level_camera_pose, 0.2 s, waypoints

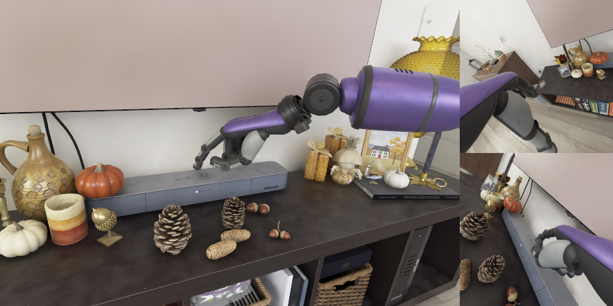R 26 339 705, -18 98 9, -87 -20 45, 0, tips 58 137 165, 51 192 212, 9 71 112, -17 66 103, -38 66 95. L -259 20 50, 0 100 0, 92 0 -38, 168, tips 26 19 216, 37 -182 218, 7 -183 219, -22 -184 213, -49 -181 180. Camera 424, 2 35 94, 100 -5 0
R506585426482598509413480545000t500500500i500500500m500500500r500500500l500500500 L435505262500600500592500462168t500500500i500500500m500500500r500500500l500500500

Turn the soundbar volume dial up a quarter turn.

R510587427484598509413482545000t500500501l500500501
